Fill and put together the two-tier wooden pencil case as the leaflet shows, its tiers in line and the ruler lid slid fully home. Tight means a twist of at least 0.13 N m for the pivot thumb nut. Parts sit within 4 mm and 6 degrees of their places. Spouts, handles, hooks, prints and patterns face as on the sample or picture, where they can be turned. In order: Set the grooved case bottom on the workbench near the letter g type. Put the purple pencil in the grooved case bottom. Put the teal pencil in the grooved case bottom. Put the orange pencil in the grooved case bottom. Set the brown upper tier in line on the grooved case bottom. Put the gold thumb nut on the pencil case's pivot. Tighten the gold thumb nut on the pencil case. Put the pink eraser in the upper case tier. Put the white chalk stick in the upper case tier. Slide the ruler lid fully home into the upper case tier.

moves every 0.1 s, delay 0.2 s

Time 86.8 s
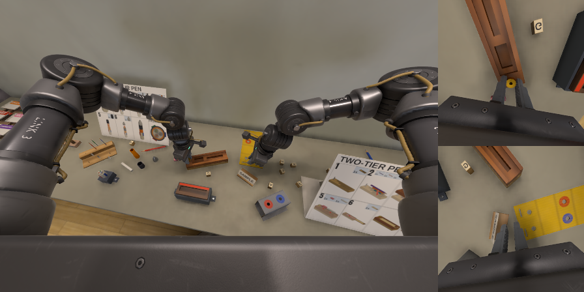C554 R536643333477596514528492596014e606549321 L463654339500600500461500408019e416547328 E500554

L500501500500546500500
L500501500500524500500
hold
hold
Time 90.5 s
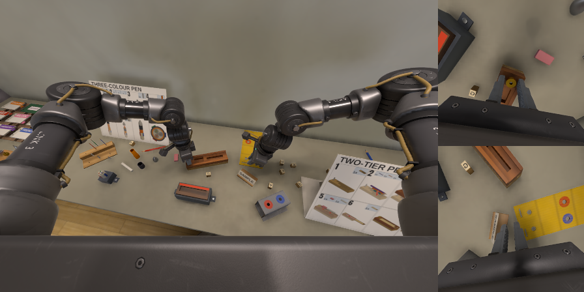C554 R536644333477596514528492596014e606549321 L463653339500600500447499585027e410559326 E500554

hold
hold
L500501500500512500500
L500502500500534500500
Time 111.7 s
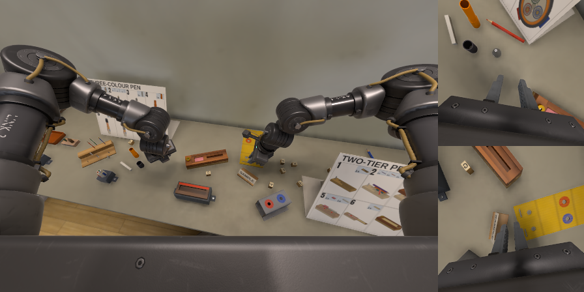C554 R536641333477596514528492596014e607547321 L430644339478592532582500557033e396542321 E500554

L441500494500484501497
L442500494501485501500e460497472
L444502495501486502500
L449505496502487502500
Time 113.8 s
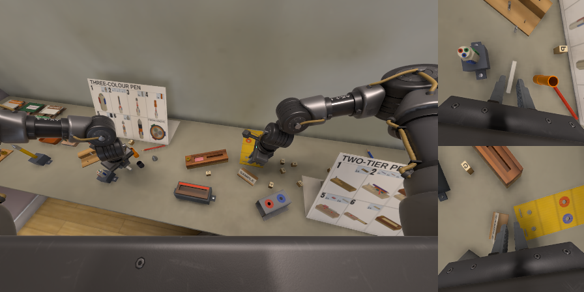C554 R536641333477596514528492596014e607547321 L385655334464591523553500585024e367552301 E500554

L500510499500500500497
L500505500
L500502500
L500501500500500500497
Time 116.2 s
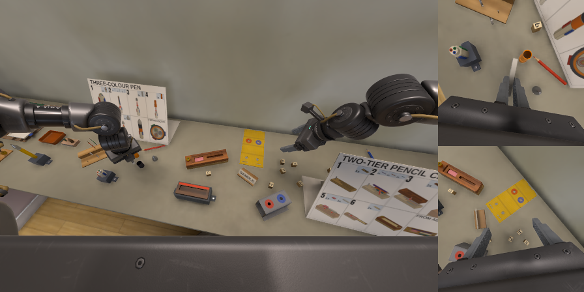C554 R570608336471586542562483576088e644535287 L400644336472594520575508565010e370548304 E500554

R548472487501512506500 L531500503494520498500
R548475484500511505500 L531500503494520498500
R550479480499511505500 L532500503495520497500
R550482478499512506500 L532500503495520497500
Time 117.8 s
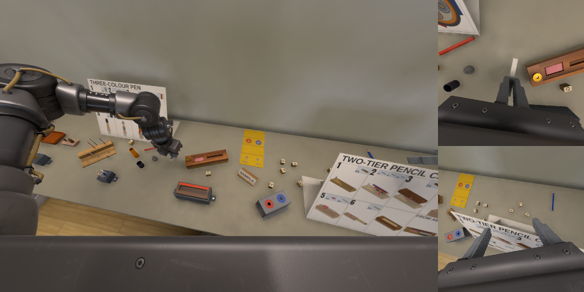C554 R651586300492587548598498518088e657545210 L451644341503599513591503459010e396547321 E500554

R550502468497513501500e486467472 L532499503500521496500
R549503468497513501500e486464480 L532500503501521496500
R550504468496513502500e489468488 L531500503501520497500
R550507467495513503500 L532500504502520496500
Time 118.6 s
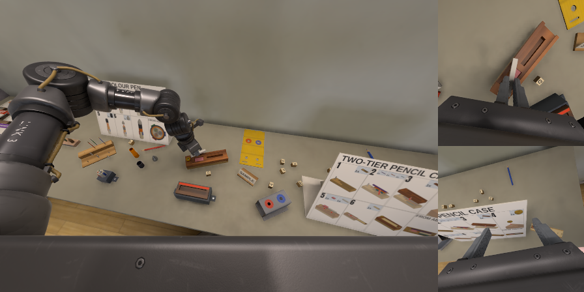C554 R691591274503593537598504481088e651525200 L478644344519598509554497416010e410549326 E500554

R540534476491513503500 L531501504503519496500
R537540479490513504500 L527504503503516496500
R532545482489513504500 L522507502503513497500
R525550486488512503500 L513509501502508498500
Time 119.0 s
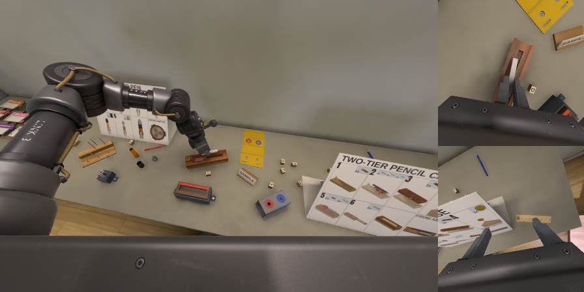C554 R707602264504596527594506465088e654526208 L489644345526596507531498405010e416550328 E500554

R518554489488511503500 L506509500501505499500
R510556492489509503500 L501506500
R503559494490506502500 L500502500500500499500
R498558497492503501500
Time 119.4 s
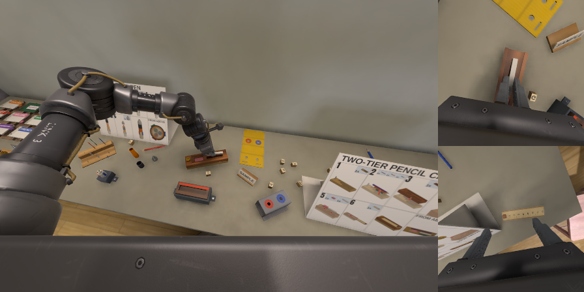C554 R717622258502599511586504450088e659535225 L494647346529596506521500402010e420553328 E500554

R494554499494501501500
R492545501
R493533501
R495518500
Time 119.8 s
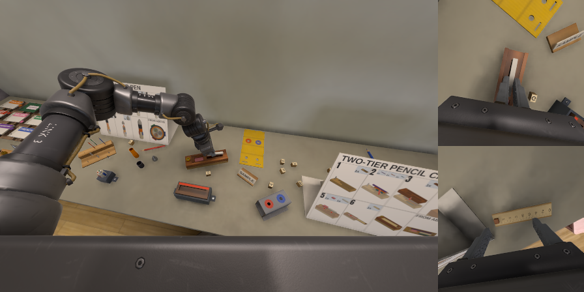C554 R716645257500600500584500446088e660550237 L494648346529595506521500402010e420554328 E500554

R498506500
hold
hold
hold
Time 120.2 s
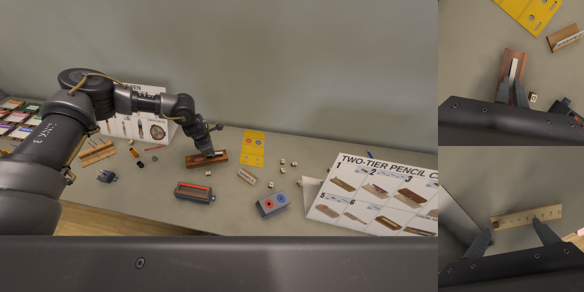C554 R715652257500600500584500446088e660552239 L494648346529595506521500402010e420554328 E500554

L500502500500500501500
L500504500499501501500
L499507500e505501501
L499509500499500501500
L499510499
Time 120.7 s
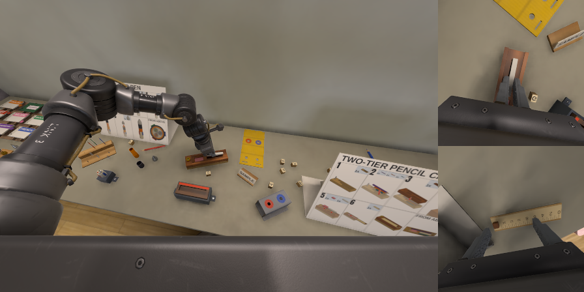C554 R715652257500600500584500446088e660552239 L494649346529596505520499402010e421554329 E500554

L500510499
L500508500
L500505500500500500505
hold
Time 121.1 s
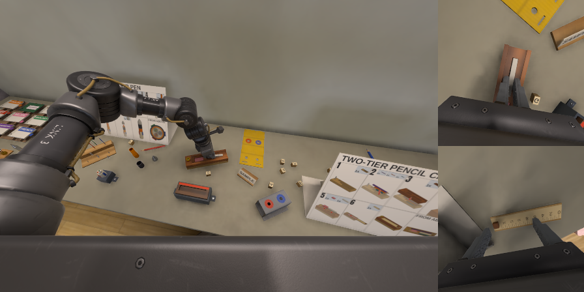C554 R715652257500600500584500446088e660552239 L494653346528596505521499402010e422556329 E500554

hold
hold
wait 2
R497503501500501500500
R494506501
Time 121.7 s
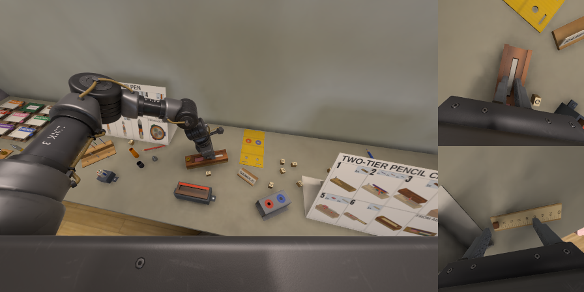C554 R715652257500600500584500446088e660552239 L494654346528596505521499402015e422557329 E500554

R493511501500501500500
R493515501
R495517501
R498515500
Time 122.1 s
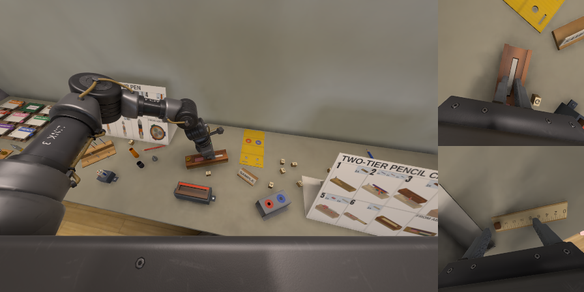C554 R712656258500600500583500445088e660553238 L494654346528596505521499402015e422557329 E500554

R500510500
R500506500500500500460
R500503500500500500460
R500501500500500500460
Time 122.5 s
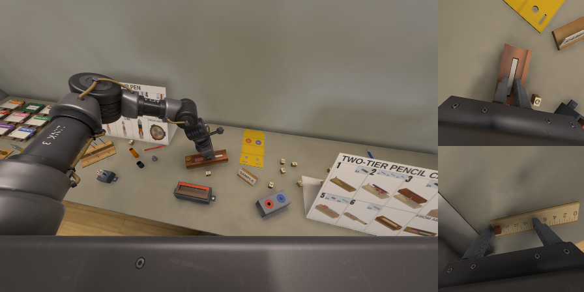C554 R712661257500600500583500445088e660555239 L494654346528596505521499402015e422557328 E500554

R500500500500500500460
R500500500500500500460 L500500500
R500500500500500500460
R500500500500500500465
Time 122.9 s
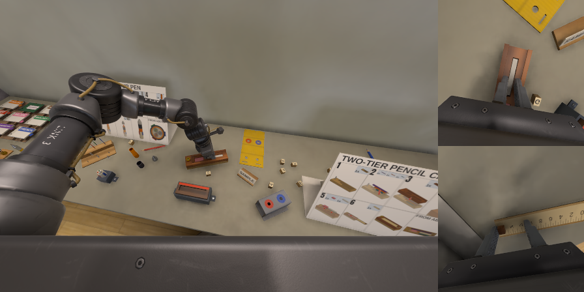C554 R712661258500600500583500445048e660556240 L494654346528596505521499402015e422557329 E500554

hold
hold
hold
R500494500500500500494 L499492500
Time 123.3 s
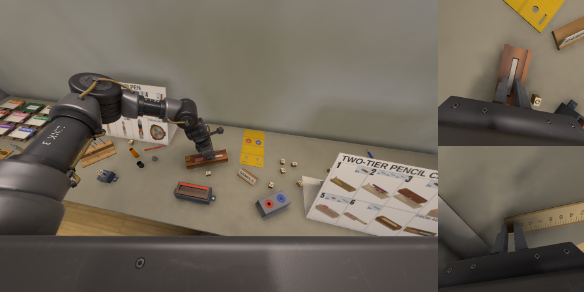C554 R712662258500600500583500445013e660556240 L494654346528596505521499402015e422557329 E500554

R500486500 L498484500
R501473499 L490478498500500498500
R502462498 L480478496501500496540
R504451498501500499500 L465484493502500494540
R504445498503501500500e501475481 L454491491502500492540
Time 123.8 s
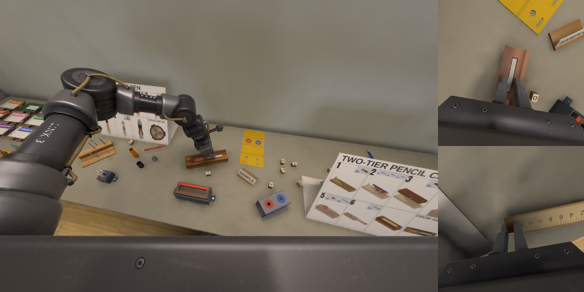C554 R712654257500600500583500445013e660550237 L491647345529596505521499402015e415552328 E500554

R502442498505502500500e498473477 L451498490502500491540
R499442499507504500500e496471472 L457503490502500492540
R496443501509508501500e494471469 L470507493502500495500
R492445503511511502500 L484509496501500497500
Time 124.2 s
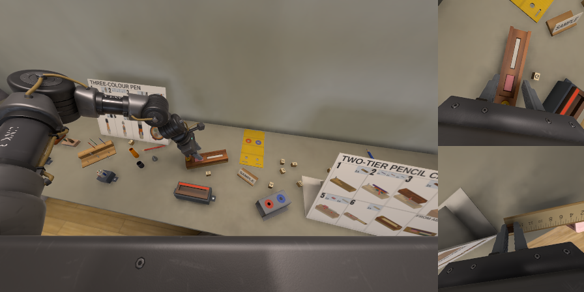C554 R714632257501600505582502443013e660538227 L474644342539592508521500402062e391553318 E500554

R487446506511513503500 L494507499
R481448508510514504500
R474450511510515505500e485473467
R468453513509515505500e483471469
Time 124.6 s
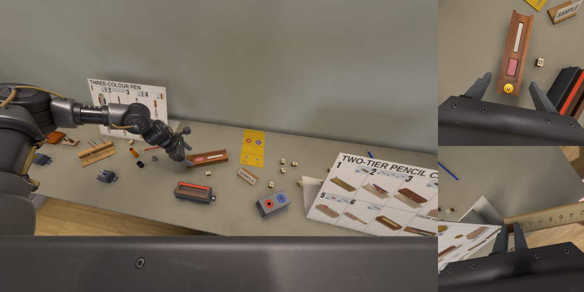C554 R711612258501598518574511434013e657530217 L467647340543590509521500402080e386555316 E500554

R463459517509515507500e484478472
R459465522508515508500e486486475
R456472527508515509500e490495479
R455479530507515510500
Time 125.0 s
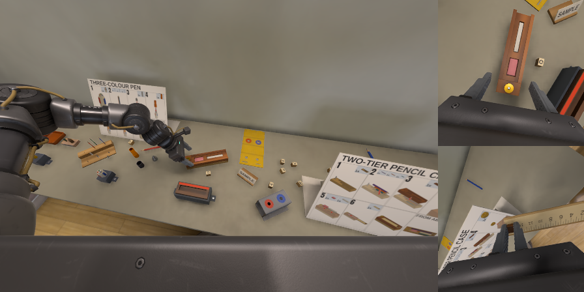C554 R699592263499595530557525422013e651520204 L467647340543590509521500402080e386555316 E500554

R452485532505515511500
R451490534504514511500e501507497
R450494535503514511500e502504502
R450496535502513512500e505506507
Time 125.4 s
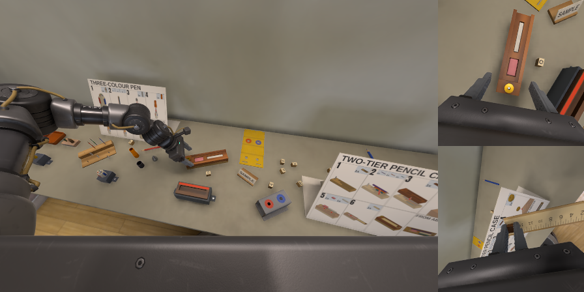C554 R680583274495592539535539415013e648520196 L467647340543590509521500402080e386555316 E500554

R450497535502513514500
R450498535501513515500
R449499534500513516500
R449499533499512516500
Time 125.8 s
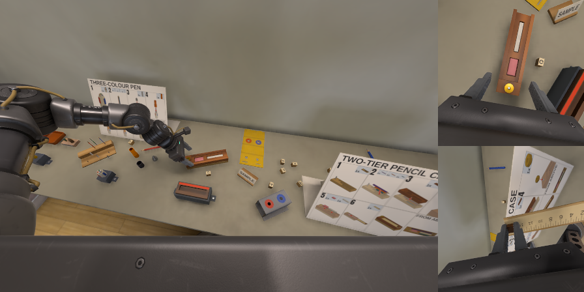C554 R658580290488589544508546411013e651524200 L467647340543590509521500402080e386555315 E500554

R448500532498512517500
R448500531498511517500
R449501529497511517500
R448503528496512516500
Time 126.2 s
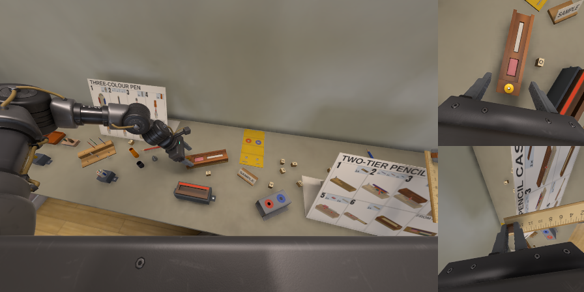C554 R640580301478586546485543411013e654528208 L467647340543590509521500402080e386555316 E500554

R448505527495512515500
R448507526495512513500
R448509525494512511500
R448512524492512510500
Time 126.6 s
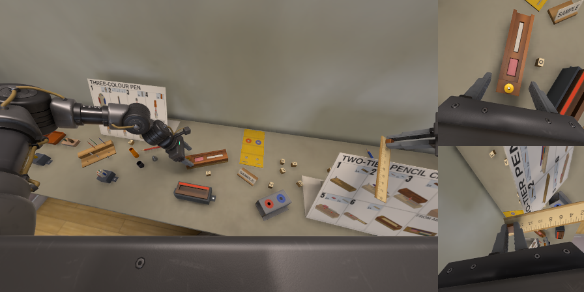C554 R616581314466582546459531414013e660538228 L467647340543590509521500402080e386555316 E500554

R450515523491512508500e495533570
R452519523490512507500e489528572
R453522524489513505500e483517570
R456526524489513503500e478508567
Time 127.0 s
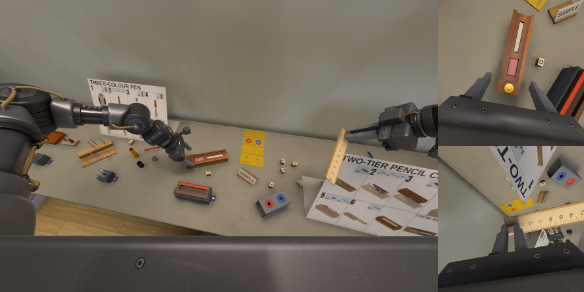C554 R597586323463582543444517419013e660548248 L467647340543590509521500402080e386555315 E500554

R459529524488513501500e474501563
R462534524487514501500e471498558
R467537524487514499500e469496553
R470540524487514498500e466493550
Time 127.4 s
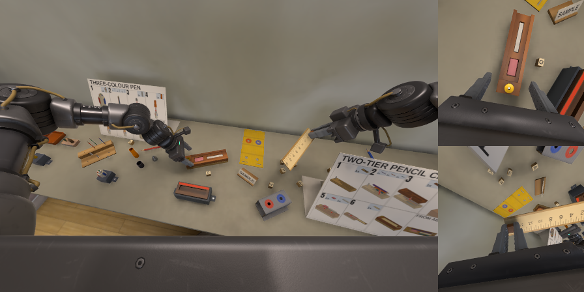C554 R577598334466588535427500431013e648552283 L467647340543590509521500402080e386555315 E500554

R474542524487515496500e462491548 Le500501500
R476542523487515495500e459490546
R478543522487514494500e454489543 Le500500500
R480544523487514492500e449491542 Le500499500
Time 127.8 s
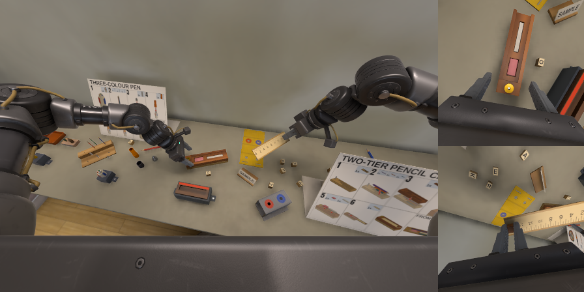C554 R566613343475593525416492446013e636550298 L467647340543590509521500402080e386555315 E500554

R483543523488514491500e446502539
R484542521489513491500e445507535
R486540517491511492500e448509528
R490535513493509493500e455512521
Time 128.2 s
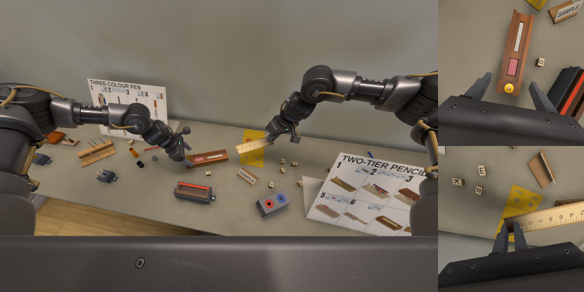C554 R557633354491599509405494468013e610548319 L467647340543590509521500402080e386554315 E500554

R494526508496506495500
R497517503498503498500
R500507501
hold
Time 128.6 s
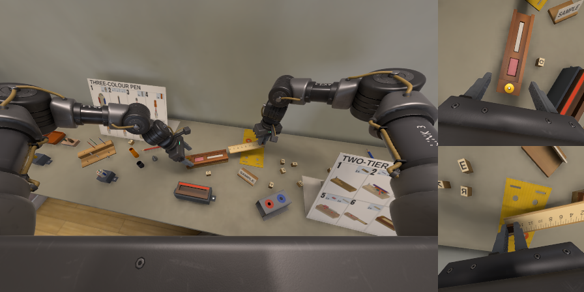C554 R554646359501600500402501479013e597553324 L467647340543590509521500402080e386555315 E500554

hold
R499500499
hold
hold
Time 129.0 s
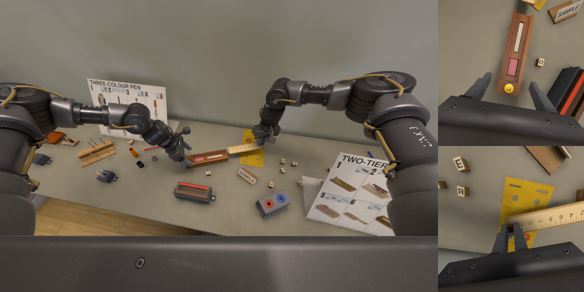C554 R553647359501600500402501480013e596553325 L467647340543590509521500402080e386555316 E500554

R500502500 L500504500
R500505500 L500509500
R500508500 L501516499
R500509500500499500500 L500521499
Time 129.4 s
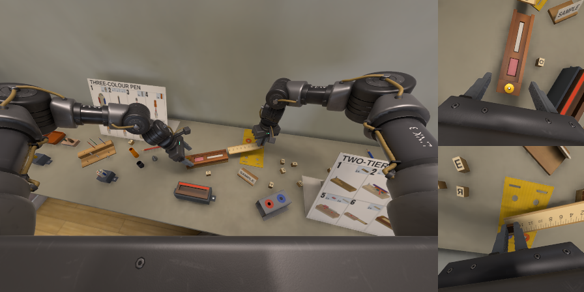C554 R553647359501600500402501480013e596553325 L467647340543590509521500402080e386555316 E500554

R500509499 L500523500
R500507499 L500521500
L500514500
L500508499500500500460
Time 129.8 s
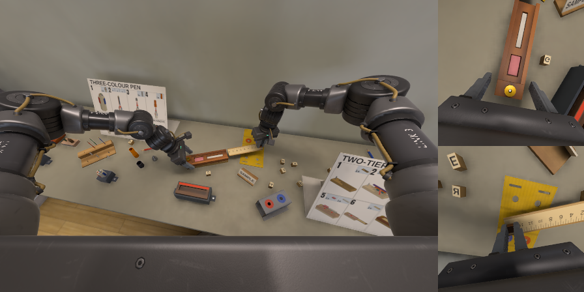C554 R553651359501600500402501479013e596556325 L467655340543590509521500402080e387561316 E500554

L501504500500500500460
L501502499500500500460
L500501500500500500460
L500500500500500500490
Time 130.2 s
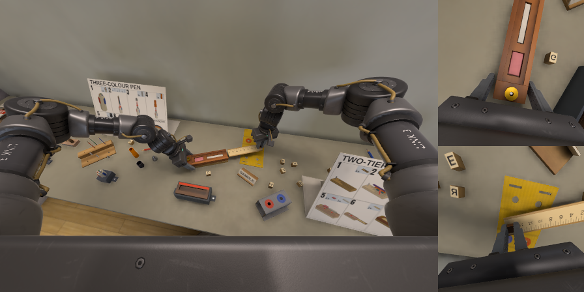C554 R553652359501600500402501479013e596556325 L467660340543590509521500402061e388564316 E500554

L500500500500500500490
L500500500500500500490
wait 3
R499500500501500500500
R498501500502500500500
R498501500503500501500
